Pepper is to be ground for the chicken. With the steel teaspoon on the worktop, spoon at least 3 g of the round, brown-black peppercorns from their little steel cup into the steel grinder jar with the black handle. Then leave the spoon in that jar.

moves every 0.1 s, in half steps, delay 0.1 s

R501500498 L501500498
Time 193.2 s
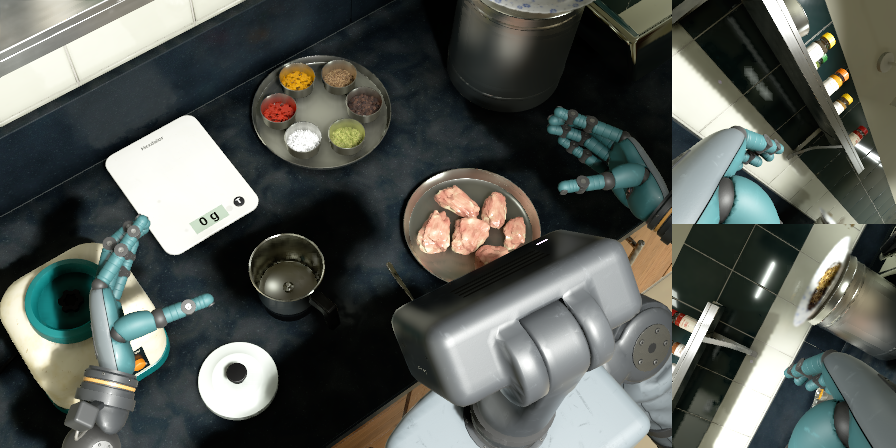C560 R572742418402486510508511599096t515488623i521606624m504606625r487607622l472604602e614783332 L453735375576486564565523427096t515512623i521394624m504394625r487393622l472396602e472791293

hold
Ri501500500r500489501l500498501
Ri502500500m501500500r500458494l502476507
Ri502500500m502500500r502437467l506446496
Rm502500500r503449447l507439468
Rr502476457l505461455
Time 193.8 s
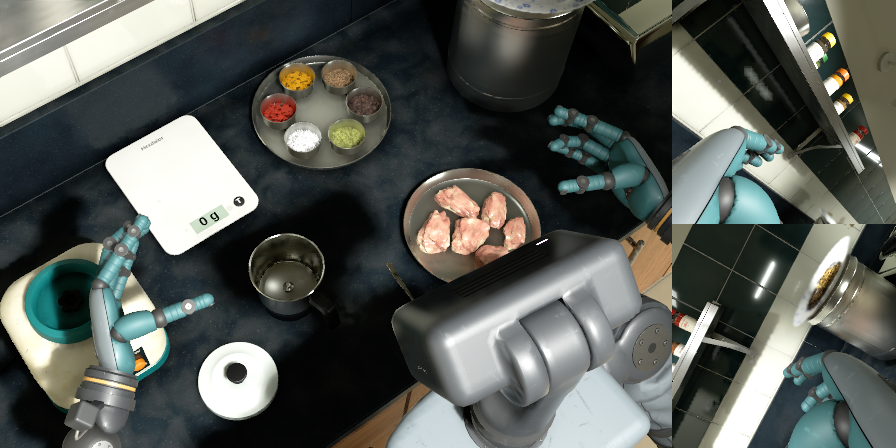C560 R572742418402486510508511599096t515488623i523605624m506606625r489543591l477550598e614783332 L453735375576486563565523427096t515512623i521394624m504394625r487393622l472396602e472791293

Rl501489465
Rl500501484
Rr500500498l500501494
Rr500501496l501500497e490508506
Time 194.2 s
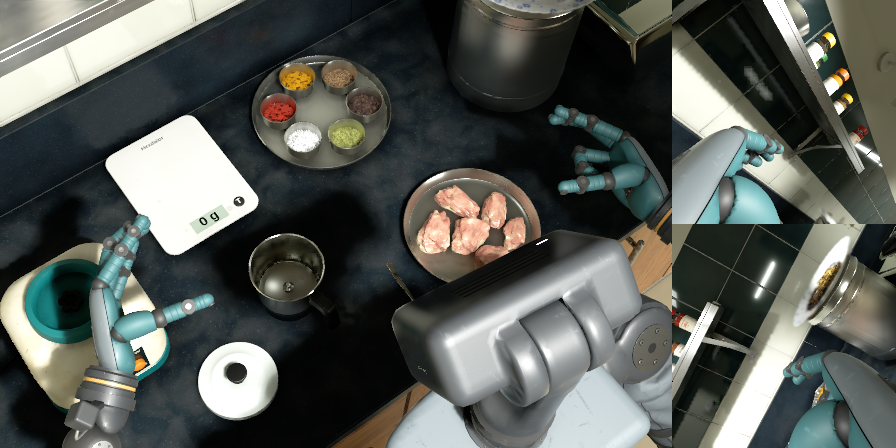C560 R572742418402486510508511599096t515488623i523606624m506606625r490539571l478539562e614783332 L453735375576486563565523427096t515512623i521394624m504394625r487393622l472396602e472791293

Rr500501496e475522516
Rr500500498e467528523
Rr500501499e465528527
Ri500498501e464526529
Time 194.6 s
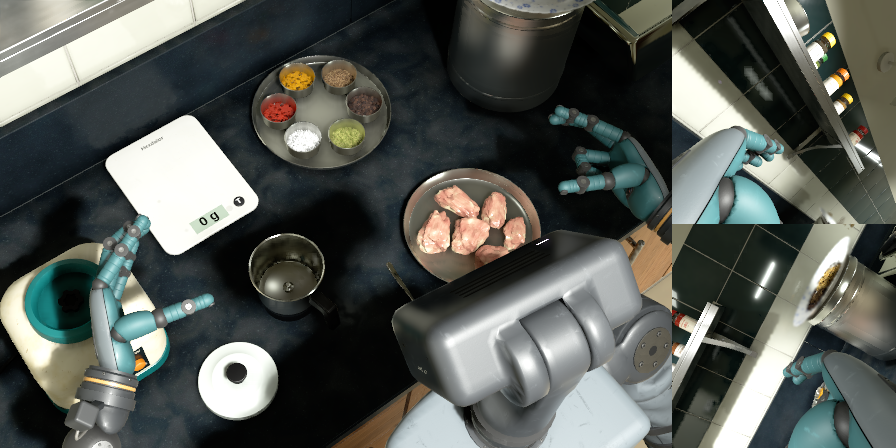C560 R572742418402486510508511599096t515488623i523606624m506606625r490540567l479539560e607788336 L453735375576486564565523427096t515512623i521394624m504394625r487393622l472396602e472791293

R499500497501498498500t500506501i500491501m500494500e475518525
R494504499498496495500t500511501i500486501m500488500r500500499e494506515
R489512503496494491500t500511501i501488500m500488500
R482516509496492486500t500512500i501490500m500488500
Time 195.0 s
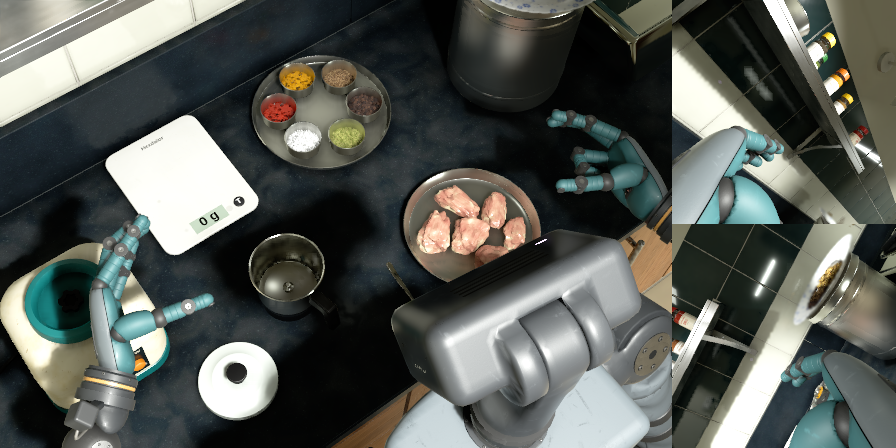C560 R570743418401489508506512599081t515498624i523592626m506596625r490540566l479539560e605790340 L453735375576486564565523427096t515512623i521394624m504394625r487393622l472396602e472791293

R473524513494488481500t500513500i500489500m500488500
R465532515492484476500t500512500i500488500m500488500
R460536515491484470500t500513500i500489500m500488500
R460536515492484469500t500511500i500488500m500488500
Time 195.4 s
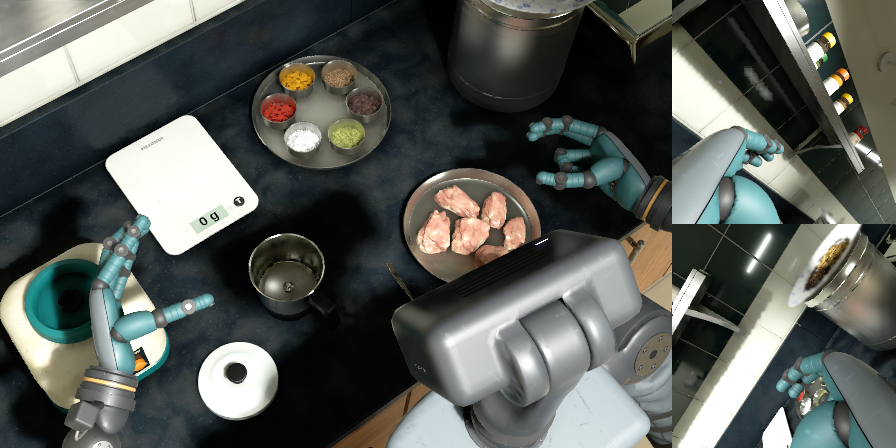C560 R564749421400504498499516599056t515510624i524580626m506583625r490540566l479539560e612787347 L453735375576486564565523427096t515512623i521394624m504394625r487393622l472396602e472791293

R460538515492484469500t500510500i500488500m500488500
R459538513492486469500t500509500i500488500m500488500
R459536510493488467500t500509500i500494500m500493500
R460536506496492464500t500509500i500496500m500495500
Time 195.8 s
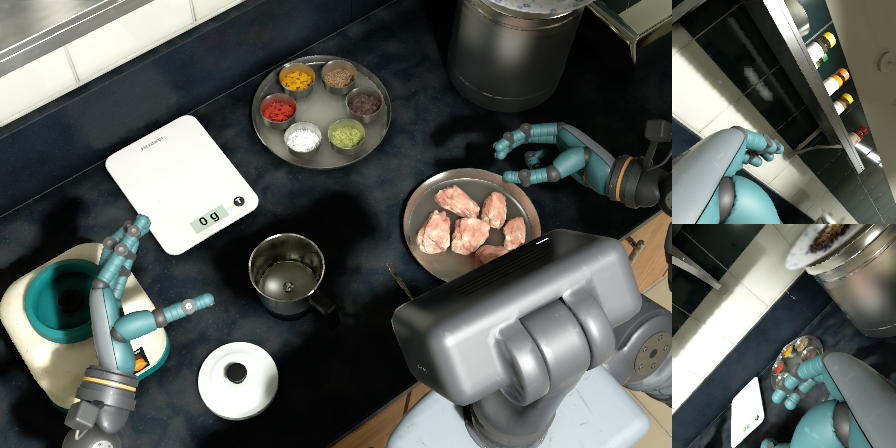C560 R555758424405527486492524597029t515523624i524566626m506568626r490540566l479539560e620780357 L453735375576486564565523427096t515512623i521394624m504394625r487393622l472396602e472791293

R461538505498494465500t500504499i500496499m500497499l500500499e520474549
R461536502498494465500t502517495i499489497m500489496r500500498l500500498e511476556
R462534500498496465500t500501500i500499500m500499500r501500500l500501500
R465536497499500463500t501510498i499497499m500496499r500500499l500500499
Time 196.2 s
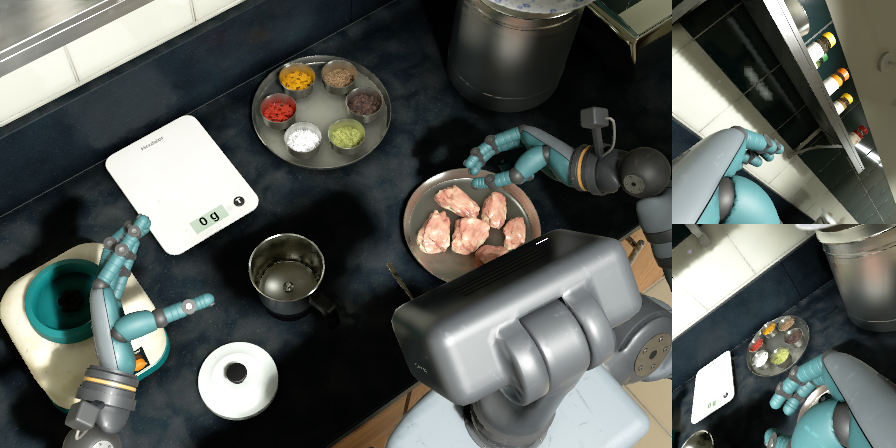C560 R547768425416551480494528596008t516536622i523558624m506560623r490540565l479539559e624774369 L453735375576486564565523427096t515512623i521394624m504394625r487393622l472396602e472791293

R468536492499502463500t499494502i500506501m500504502r500500501l500500501
R470532489499504463500
R471530487500508466500
R473532486502510467500e484450573
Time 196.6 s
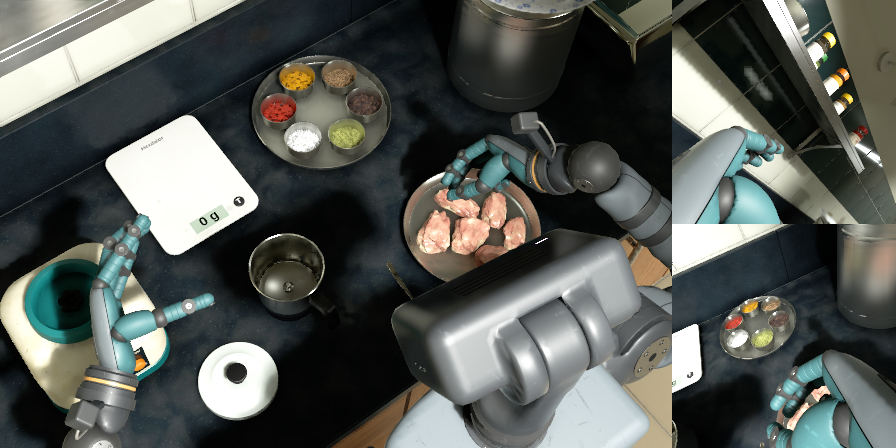C560 R540776424433572481504529596015t515532624i523562625m506563625r490540566l478539559e625763383 L453735375576486564565523427096t515512623i521394624m504394625r487393622l472396602e472791293

R476532485500510466500e463476571
R480530483499512468500
R481528481498514470500
R483528477498516470500e418526549
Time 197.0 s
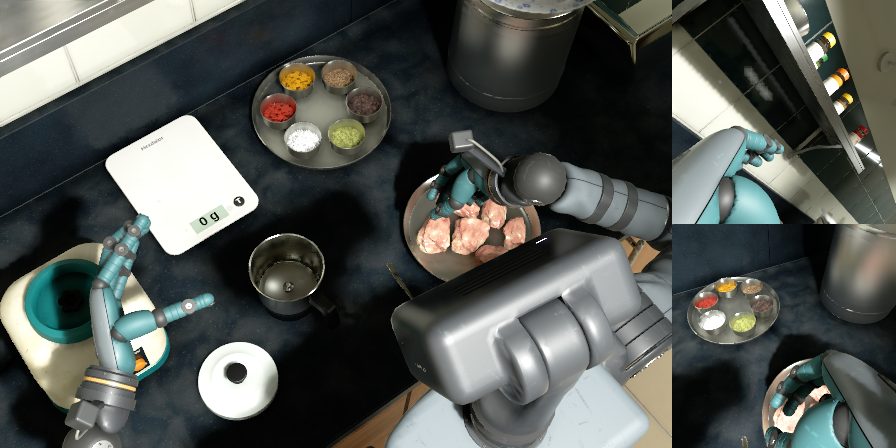C560 R536785421454588487522526594017t515531624i523563625m506563625r490540566l478539560e614762396 L453735375576486564565523427096t515512623i521394624m504394625r487393622l472396602e472791293

R483524477498516470500e418520545
R484520478498514474500e431498541
R486518479498512478500e451464546
R491518479497512480500e460436551
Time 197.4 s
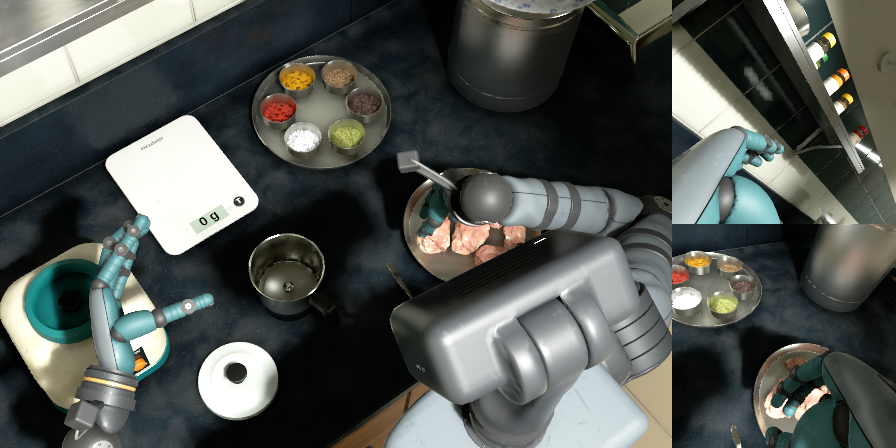C560 R532790417470595490537521590017t515531624i523563625m506563625r490540566l478539560e600761406 L453735375576486564565523427096t515512623i521394624m504394625r487393622l472396602e472791293

R494518481495514479500e456426549
R494518481496516478500e445428544
R493518478494520477500e434436535
R495518475495524475500e429446528
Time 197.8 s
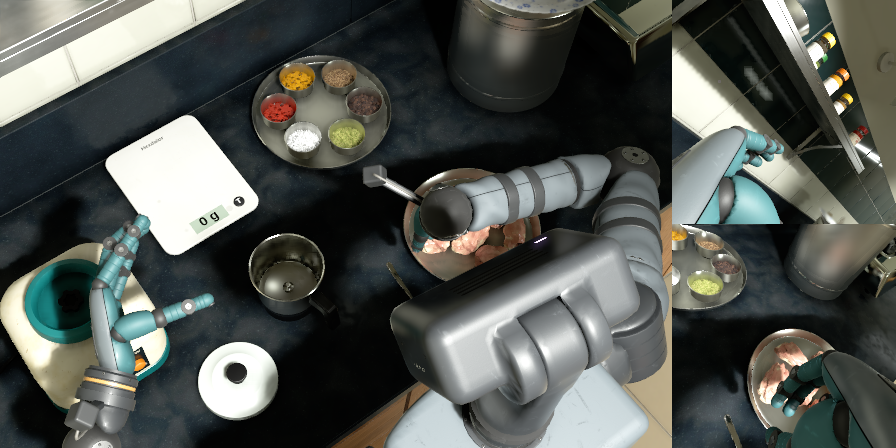C560 R531794413485598490551516584017t515531624i523563625m506563625r490540566l478539560e588746415 L453735375576486564565523427096t515512623i521394624m504394625r487393622l472396602e472791293

R496520473493524474500e427458518
R498518474492526476500e427466509
R498518474492526477500e433476503
R499520472492526477500e440492498
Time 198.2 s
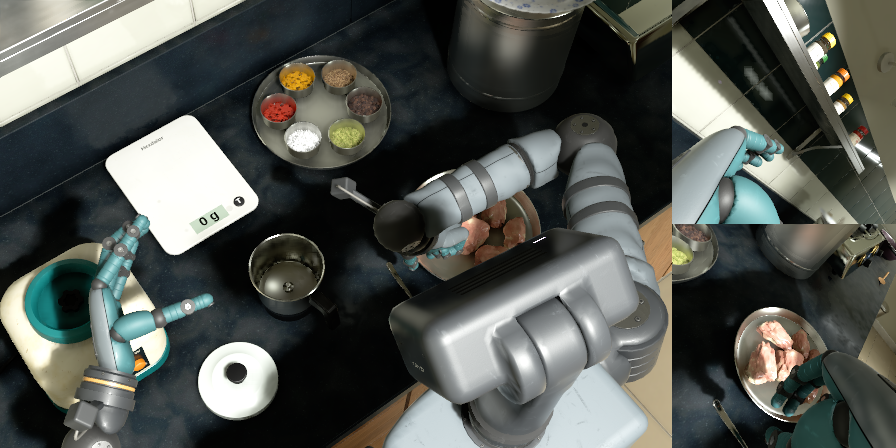C560 R531798407502599486569509572017t515531624i523563625m506563625r490540566l478539560e573738418 L453736375576486563565523427096t515512623i521394624m504394625r487393622l472396602e472791293

R498522474492526477500e448500495
R498526478492524480500e455500495
R499530484495522488500e463498494
R501532489497522492500e473498495
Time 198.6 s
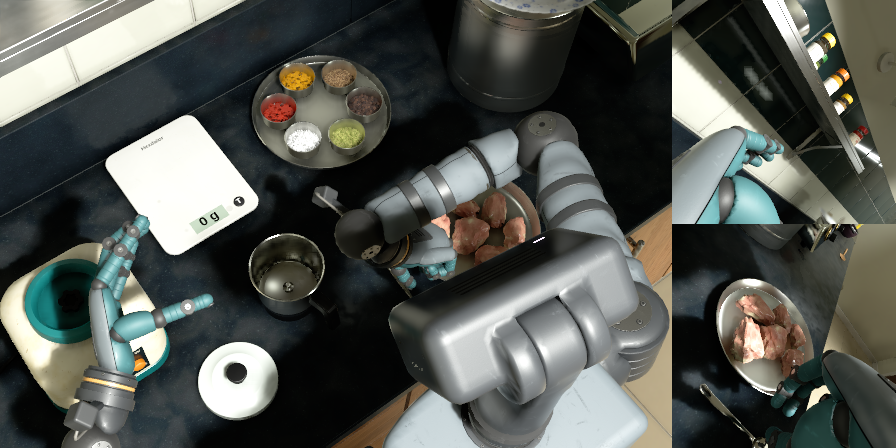C560 R531803403512597480581502559017t515531624i523563625m506563625r490540566l478539560e563738417 L453736375576486563565523427096t515512623i521394624m504394625r487393622l472396602e472791293

R502532492498518495500e478500495
R502530496498514499500e490506497
R503522499499510502500e492500498
R503514499500508500500e494496499
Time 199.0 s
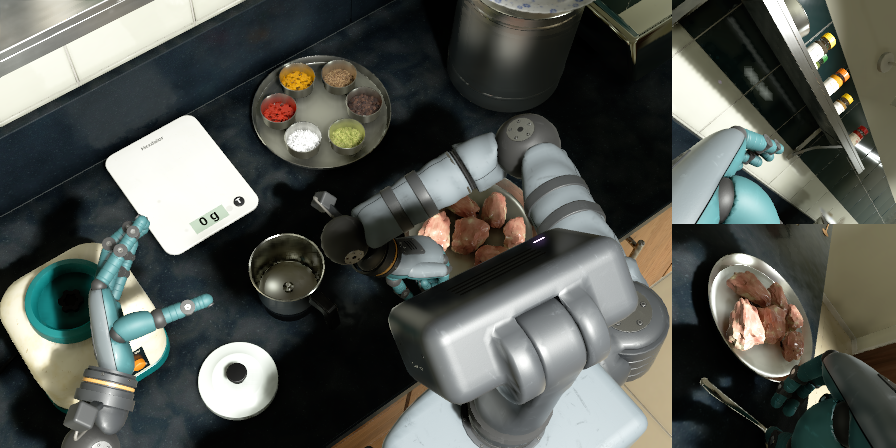C560 R531810402512597477588500548017t515531624i523563625m506563625r490540566l478539560e560738416 L453736375576486563565523427096t515512623i521394624m504394625r487393622l472396602e472791293

R503506499e494498499
hold
hold
hold
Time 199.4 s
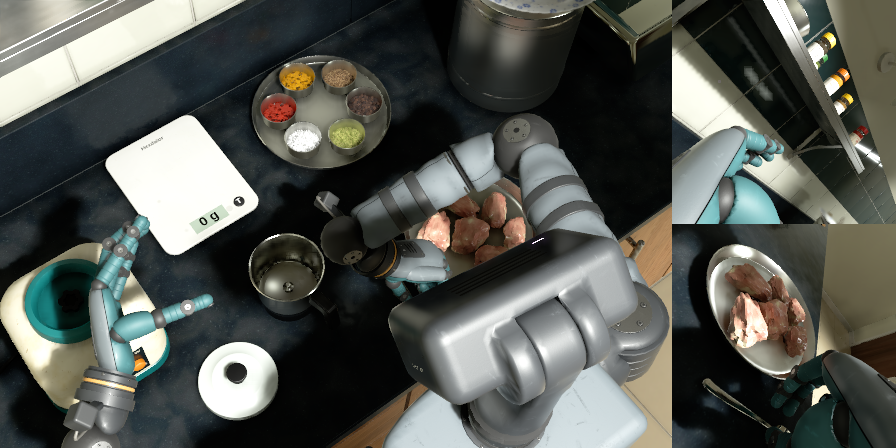C560 R531811402512597477589500546017t515531624i523563625m506563625r490540566l478539560e559738416 L453735375576486563565523427096t515512623i521394624m504394625r487393622l472396602e472791293

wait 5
R500504500
R497506501499500502500e492498498
R497508501e486492497
R498508499e486492497
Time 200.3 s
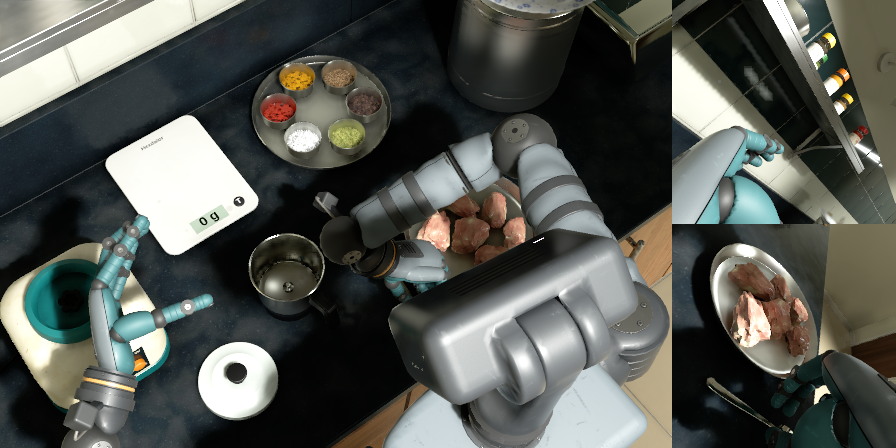C560 R530813402512597477589500546017t515531624i523563625m506563625r490540566l478539560e558737416 L453735375576486563565523427096t515512623i521394624m504394625r487393622l472396602e472791293

R501508498e492498498
R502508501e496504498
R502508501e496506498
R503508499e496506498
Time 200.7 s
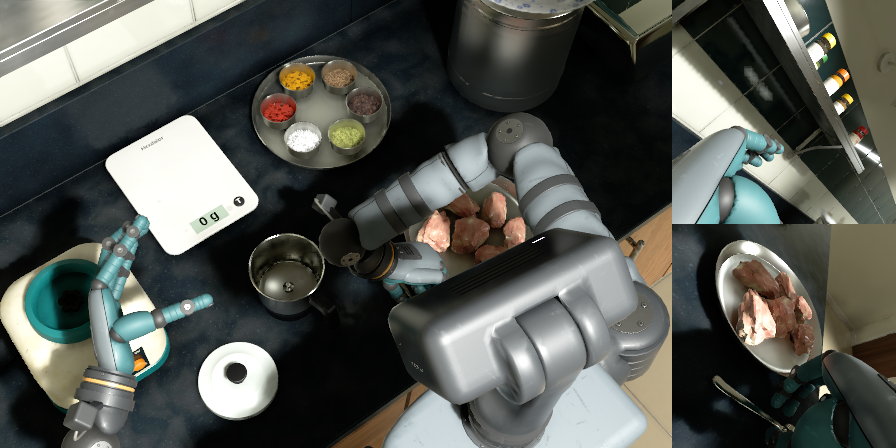C560 R530815402511597477589500546017t515531624i523563625m506563625r490540566l478539560e557737416 L453736375576486563565523427096t515512623i521394624m504394625r487393622l472396602e472791293

R504506497e498506499
R503506499e498504499
R503506499e496506498
R501506498e496506498
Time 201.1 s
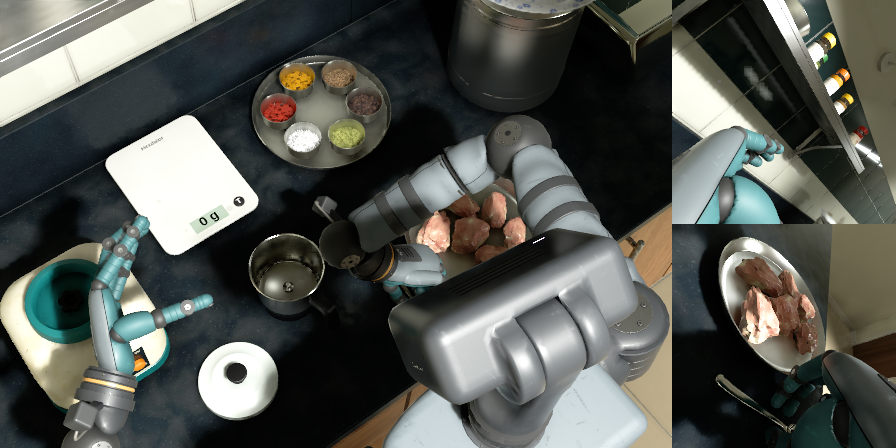C560 R530816402512597477589500546017t515531624i523563625m506563625r490540566l478539560e557738415 L453735375576486563565523427096t515512623i521394624m504394625r487393622l472396602e472791293

R501506498e496506498
R503500499
hold
Ri501500501
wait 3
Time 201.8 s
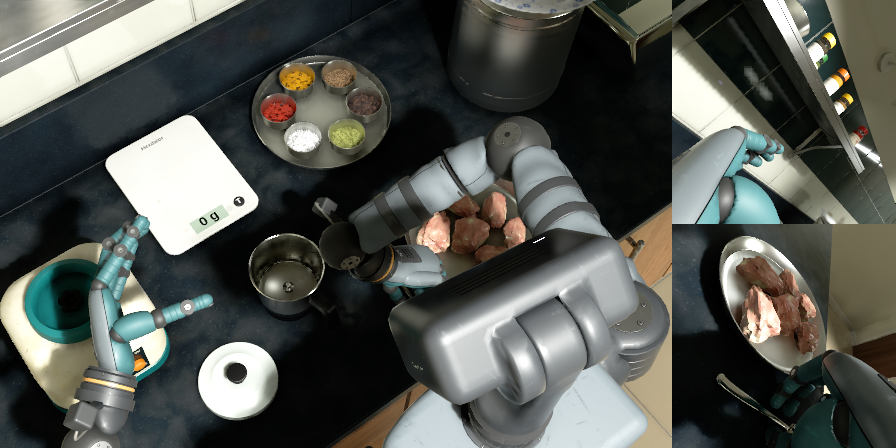C560 R530816402512597477589500546017t515531624i524562626m506563625r490540566l478539560e557738415 L453735375576486563565523427096t515512623i521394624m504394625r487393622l472396602e472791293

hold
R500500500i500501500
Rt500502500i500497500m500498500
R502500501t500504500i500494500m500495500
R502500501
Rt500504500i500493499m500495500
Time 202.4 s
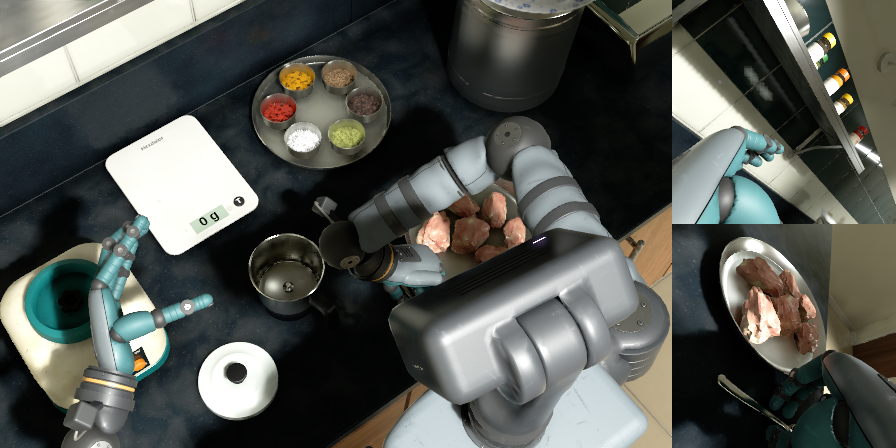C560 R530816402512597477589500546010t515534624i524558626m506559625r490540566l478539560e557738415 L453735375576486563565523427096t515512623i521394624m504394625r487393622l472396602e472791293

Rt500503500i500493499m500495500
Rt500503500i500494500m500495500
Rt500499500i499500500m500495500
Rt500501500i499499500m500500499
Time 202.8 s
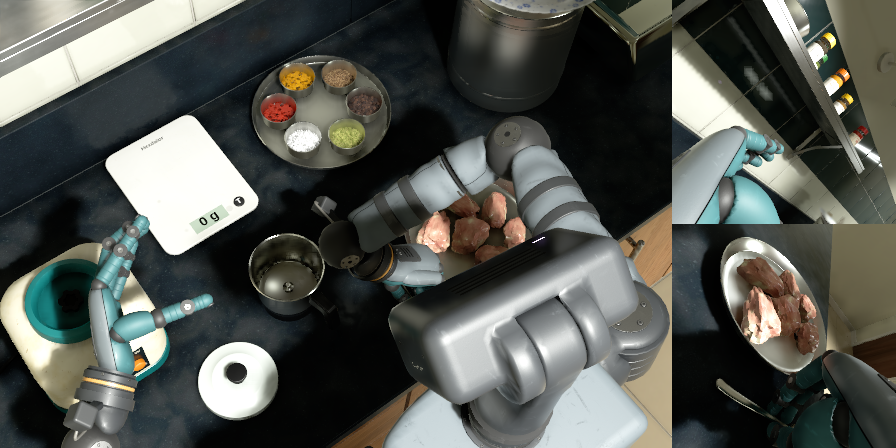C560 R530816402511597477589500546004t515535624i524553626m506554626r490540566l478539560e557738415 L453735375576486563565523427096t515512623i521394624m504394625r487393622l472396602e472791293

Rt501506498i499497498m500499498r500500498l501500499
Rt501509498r500500497l501500497
Ri499496499m500498500
Rt500505499r500500497l501500497
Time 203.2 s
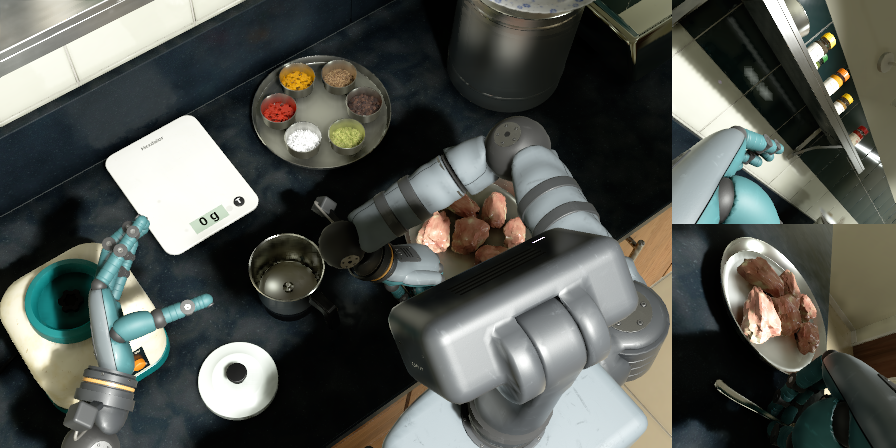C560 R530816402511597477589500546002t515537624i524553625m506554625r490540563l479539557e557738415 L453735375576486563565523427096t515512623i521394624m504394625r487393622l472396602e472791293

Rt500503499r500500497l500500498
Rl500501498
Ri500497498r500501498
Rt501505499i500498499l500501499
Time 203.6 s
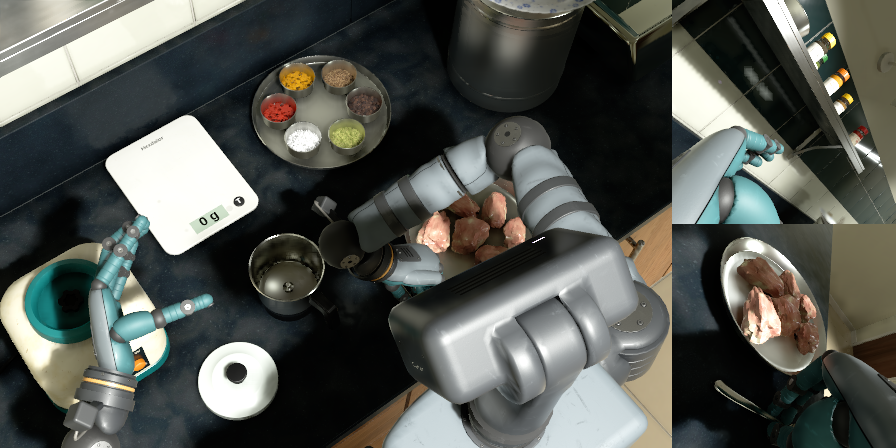C560 R530816402511597477589500546002t515536624i523552626m506554625r490540561l479540555e557738415 L453735375576486563565523427096t515512623i521394624m504394625r487393622l472396602e472791293

R501496498
R501488498500498500500
R499478502500496500500
R496468507502492501500e493470501
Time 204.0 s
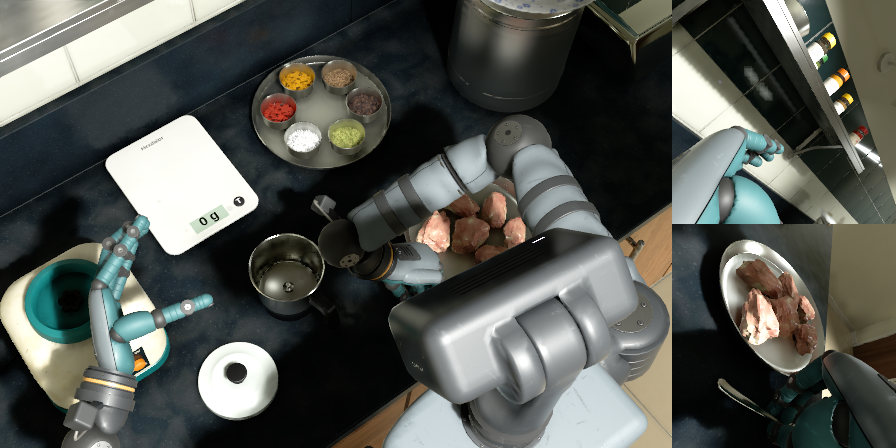C560 R529813403512597477588500547000t516539624i524552625m506553625r490541560l479540554e557737416 L453735375576486563565523427096t515512623i521394624m504394625r487393622l472396602e472791293

R489456521504488502500t500504499i499496499m500498499r499501500e488452501
R483446536504484505500t500503499m500498499e497448501
R480444551508482506500t500504499i499497499m500498499r500501499l500500499
R487464538506488506500r500501498
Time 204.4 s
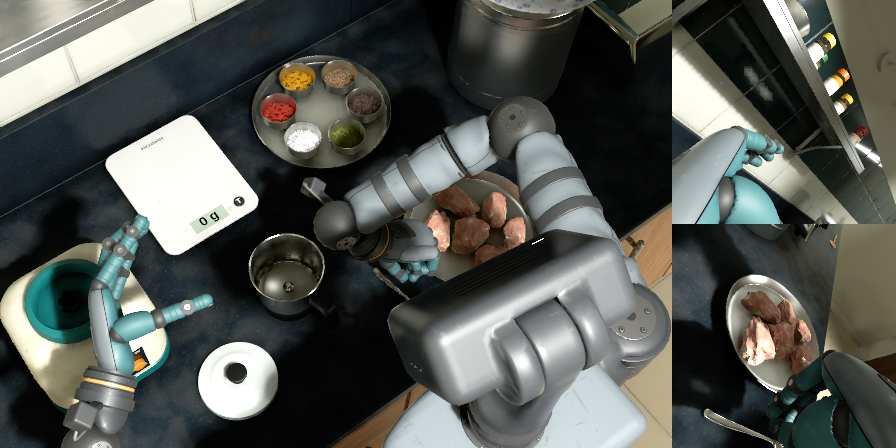C560 R525802412511598483582501557000t515541623i523550625m506551624r490541559l478540554e557726416 L453735375576486563565523427096t515512623i521394624m504394625r487393622l472396602e472791293

Rt500504499l500501498
R502500501502498501500i500497499
Rt500503499r500501499
Rt500501500i500498500m500500501r500500501l501500501
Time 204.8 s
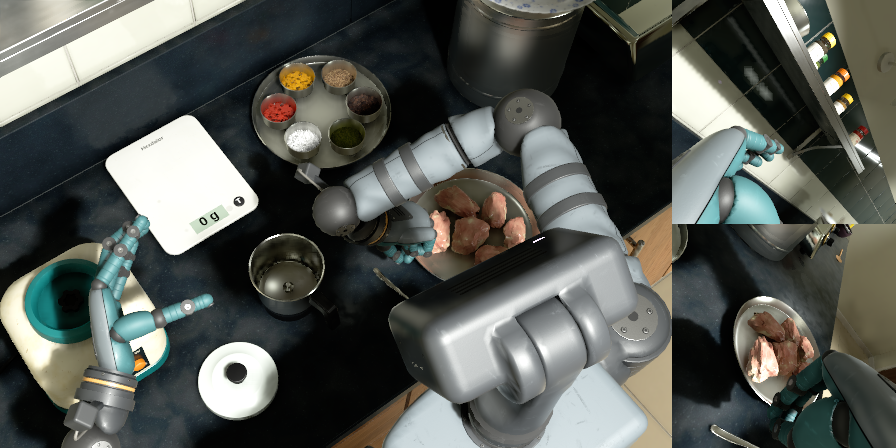C560 R525801412511598484581501559000t515541623i524550625m506551624r490542558l478541552e558725416 L453736375576486563565523427096t515512623i521394624m504394625r487393622l472396602e472791293

Ri500499500
R505504491500498500500t500497500i500503500m500504500r500500502
R507508483502496501500t500493500i501511501m500509500r500500502l501498505
R509514471504494502500t500491500i501512500m500511500r500497504l500499504
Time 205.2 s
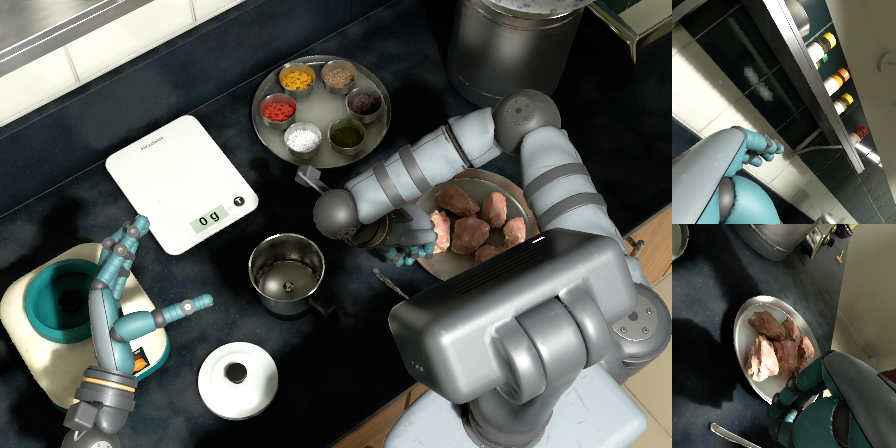C560 R525803410510598485580501560005t515536624i524556626m506557625r490542561l479540556e557726416 L453735375576486563565523427096t515512623i521394624m504394625r487393622l472396602e472791293

R510520464504492502500t500492501i500510500m500508501r500497504l500499502
R511522467504492502500r500499504l500500502
R510524472504494502500r500501503
R508526480r500500502
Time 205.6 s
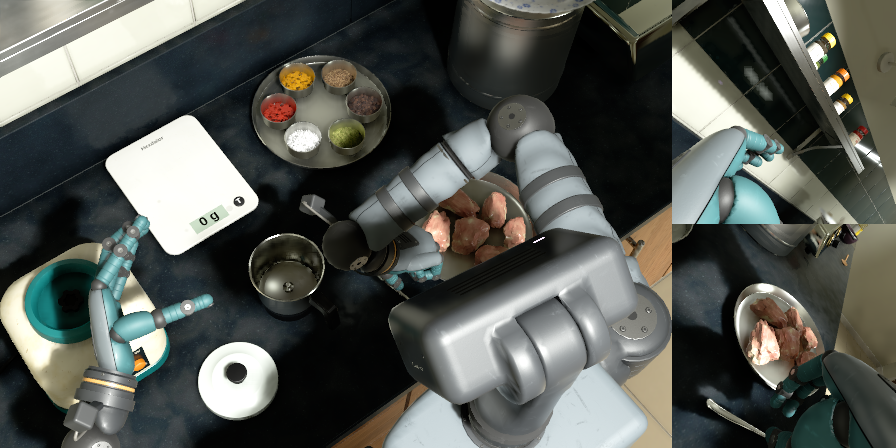C560 R527808403510599488576500564018t515530625i524563625m506563625r490540565l479540558e556729415 L453735375576486563565523427096t515512623i521394624m504394625r487393622l472396602e472791293

R509526487r500500501l500500501
R508520493l500499501
R505510496
hold
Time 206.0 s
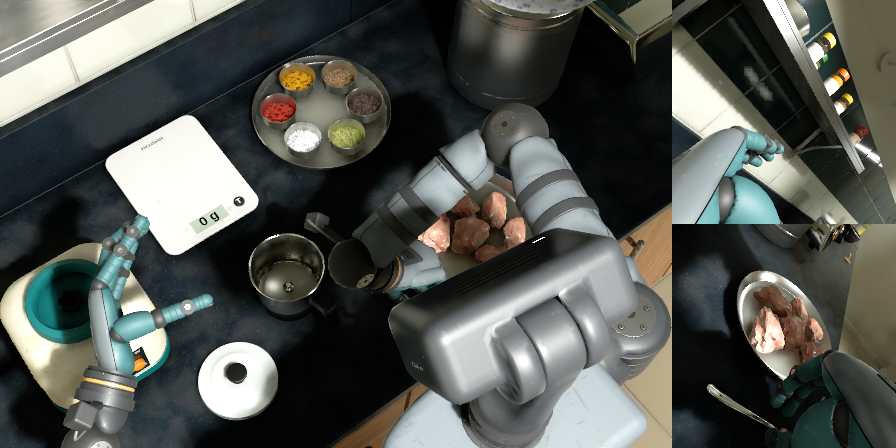C560 R528811402510599488577500564018t515530625i524563625m506563625r490540566l479539559e555732415 L453735375576486563565523427096t515512623i521394624m504394625r487393622l472396602e472791293

hold
R503500499
R503502499
R503506499
R504508497
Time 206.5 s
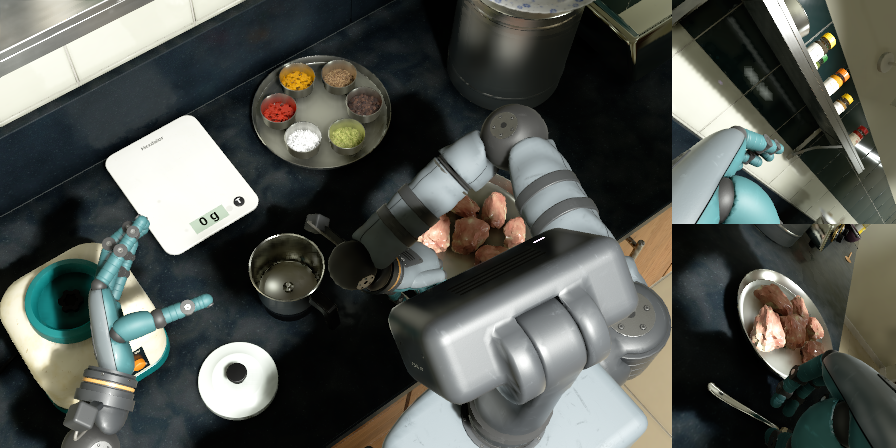C560 R528813402510599488577500564018t515530625i524563625m506563625r490540566l478539560e555732415 L453735375576486563565523427096t515512623i521394624m504394625r487393622l472396602e472791293

R504508497
R503506499
R503506499
R503508499
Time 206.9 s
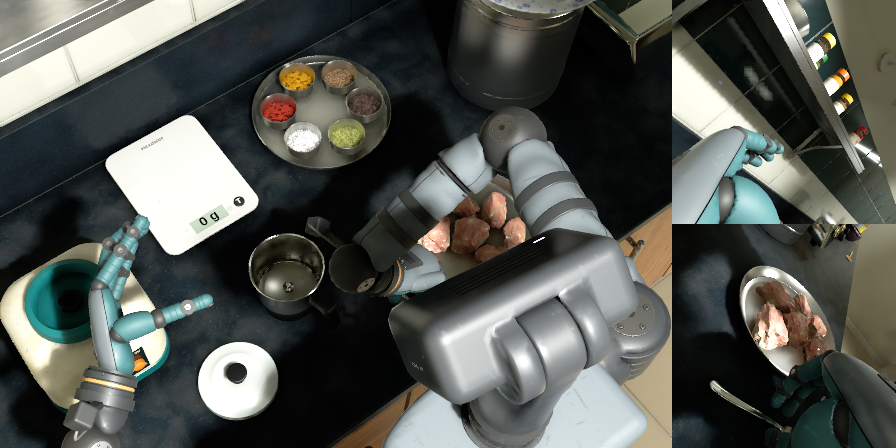C560 R528814402510599488577500564018t515530625i524563625m506563625r490540566l478539560e555733415 L453735375576486563565523427096t515512623i521394624m504394625r487393622l472396602e472791293

R501508498
R501508498
R503506499
R503506499
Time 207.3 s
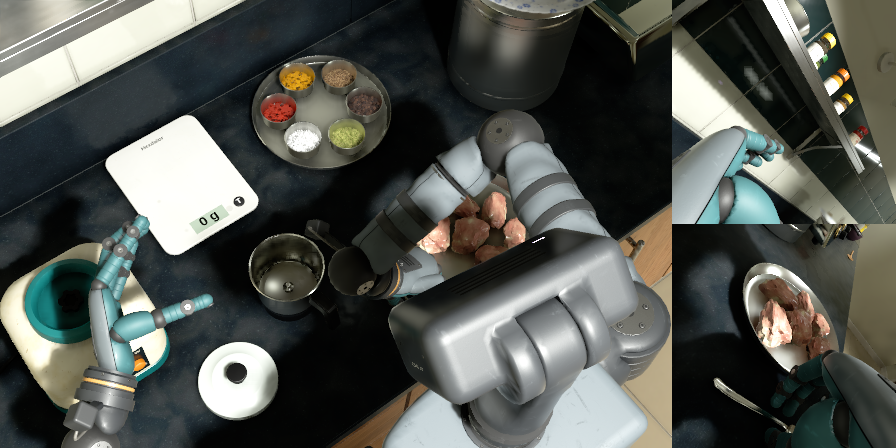C560 R528816402510599488577500564018t515530625i524563625m506563625r490540566l478539560e554734415 L453735375576486563565523427096t515512623i521394624m504394625r487393622l472396602e472791293

R503506499
R503506499
R503508499
R501510498
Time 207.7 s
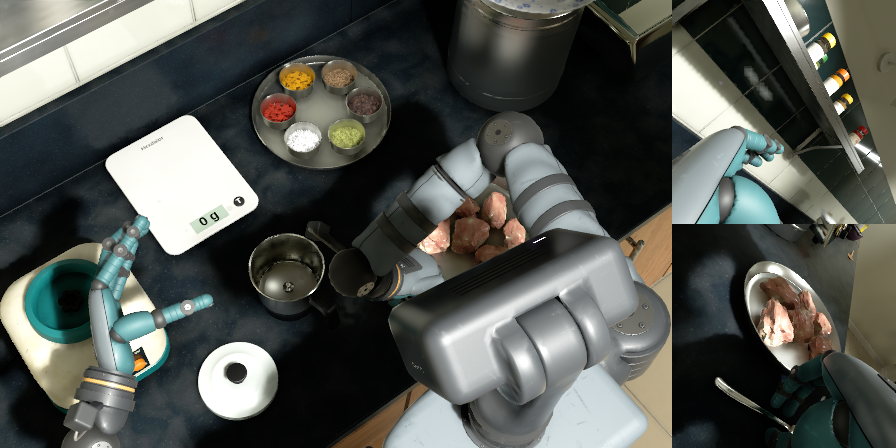C560 R528817402510599488577500564018t515530625i524562625m506563625r490540566l478539560e554735415 L453735375576486563565523427096t515512623i521394624m504394625r487393622l472396602e472791293

R501500498
hold
R503500499
hold
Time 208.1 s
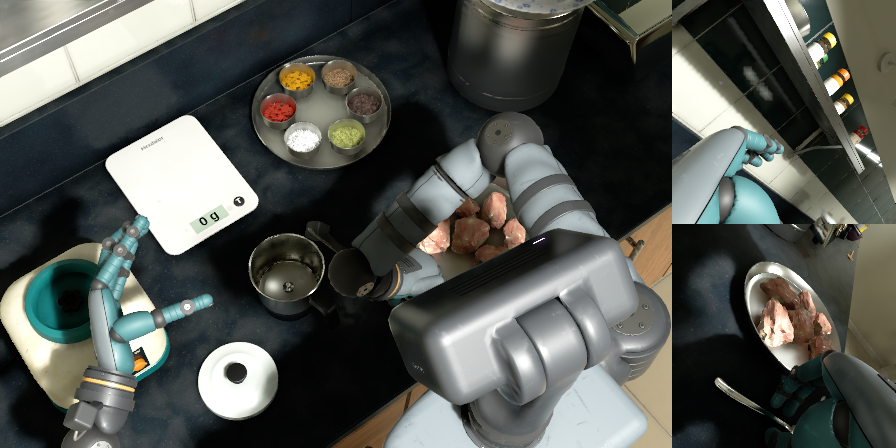C560 R528816402510599488577500564018t515530625i524563625m506563625r490540566l478539560e554735415 L453736375576486563565523427096t515512623i521394624m504394625r487393622l472396602e472791293

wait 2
Ri500501501
R504500500t500504500i500498501m500497500
Rt500506500i500495500m500495500
Rt500506500i500494500m500495500
Rt500506500i500493500m500495500
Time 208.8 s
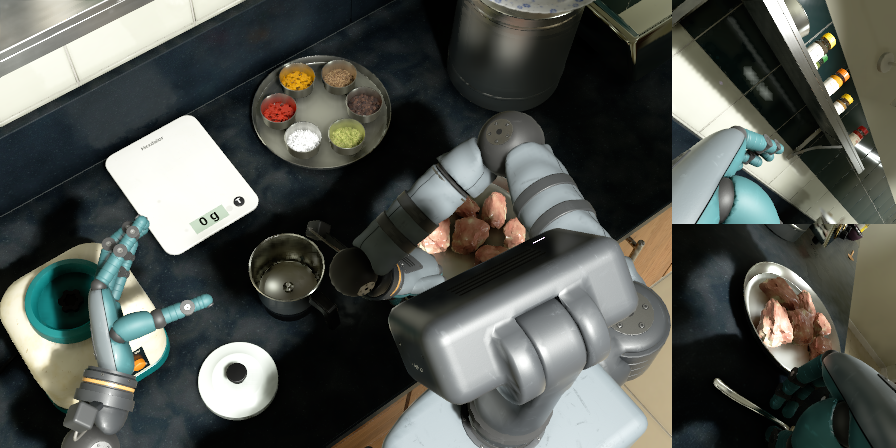C560 R529816402510599488577500564011t515534625i524560626m506559625r490540566l478539560e555735415 L453735375576486563565523427096t515512623i521394624m504394625r487393622l472396602e472791293

Rt500506500i500494500m500495500
Rt500505500i500492499m500495500
Rt500502499i499496498m500499499
Rt501507497i499495498m500498498r500500499l500500499
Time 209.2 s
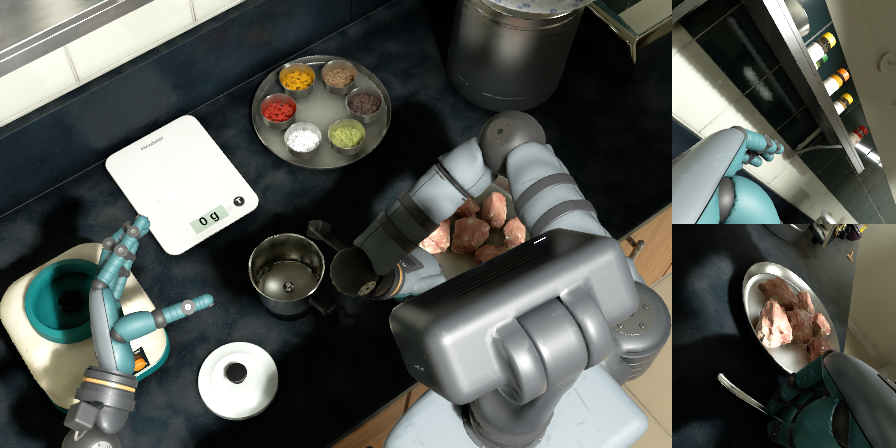C560 R529816402510599488577500564003t515537626i525555627m506555626r490540566l478539560e555735415 L453735375576486563565523427096t515512623i521394624m504394625r487393622l472396602e472791293

Rt501511496i498495498m500497498r500500497l501500497
Rt501510497
Rr500500497l501501497
Rm499496498r500500497l501501497
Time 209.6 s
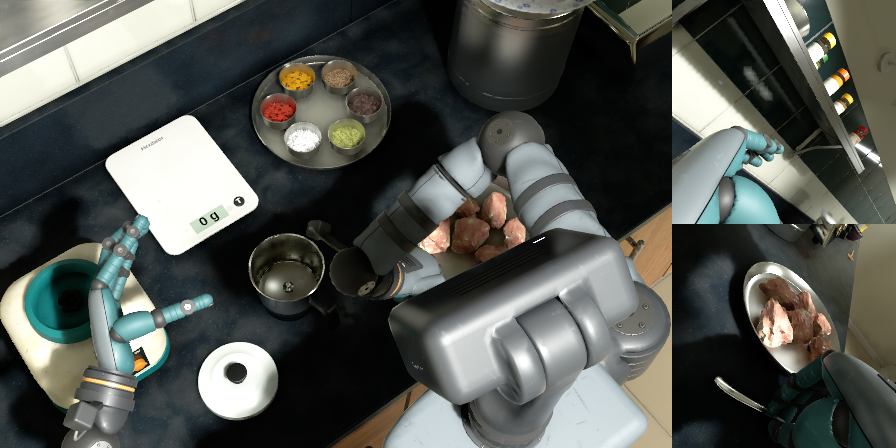C560 R529816402510599488577500564002t515538625i524555626m507555625r490540563l479539557e555735415 L453735375576486563565523427096t515512623i521394624m504394625r487393622l472396602e472791293

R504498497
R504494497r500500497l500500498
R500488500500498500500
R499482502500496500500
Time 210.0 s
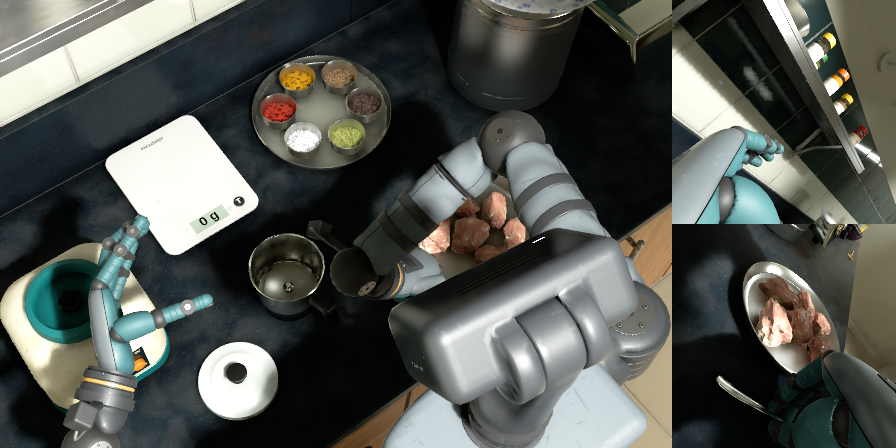C560 R529815402510599488576500565002t515538625i524555626m506555625r490540559l479540554e555734415 L453735375576486563565523427096t515512623i521394624m504394625r487393622l472396602e472791293

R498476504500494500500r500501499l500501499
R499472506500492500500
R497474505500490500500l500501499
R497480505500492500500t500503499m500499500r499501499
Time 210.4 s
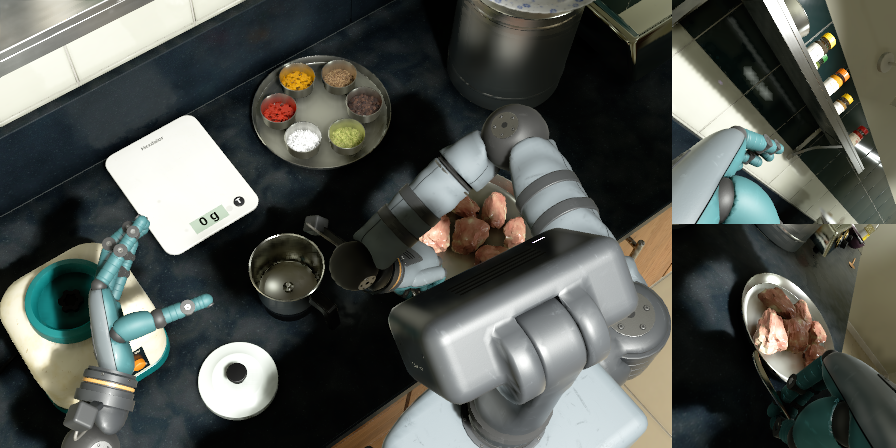C560 R528810403511599488573500568000t515543623i523552625m506553624r491540559l479541553e556731415 L453735375576486563565523427096t515512623i521394624m504394625r487393622l472396602e472791293

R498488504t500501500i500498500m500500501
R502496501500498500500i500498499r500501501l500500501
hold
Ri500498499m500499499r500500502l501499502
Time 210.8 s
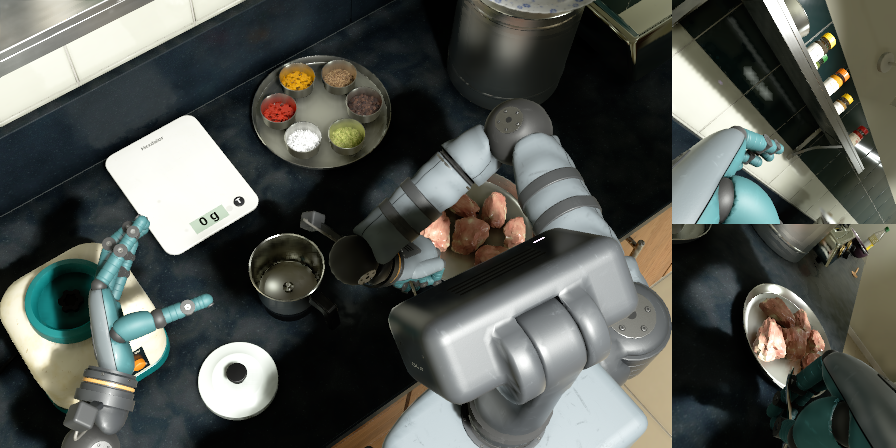C560 R527808404511599489571500571000t515542624i523552625m506553625r490542559l478541553e556730416 L453735375576486563565523427096t515512623i521394624m504394625r487393622l472396602e472791293

hold
R501504498
R500508500
R501516503
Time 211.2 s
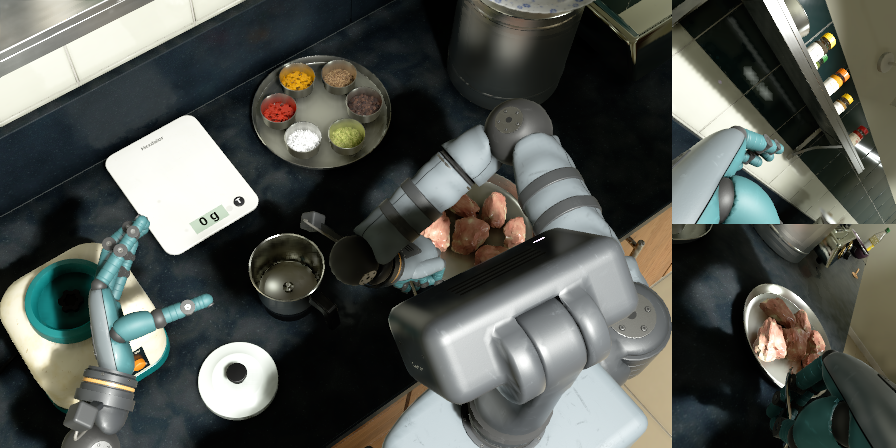C560 R527809404511599489571500571000t515542624i524551625m506552624r490541560l479540554e556730415 L453735375576486563565523427096t515512623i521394624m504394625r487393622l472396602e472791293

R500520504
R497522505
R498522504
R499518502
